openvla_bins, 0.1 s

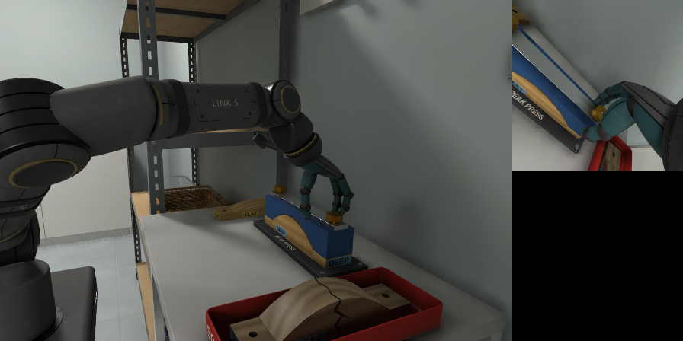R 119 74 600, -1 98 21, 92 -8 39, 49, tips 12 9 104, 17 69 105, 4 72 106. Base. Camera 1118, 1 -98 -20

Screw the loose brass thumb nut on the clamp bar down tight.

128 129 121 128 128 128 150 128 128 128 128 128 128 128 128 128 128 128 128
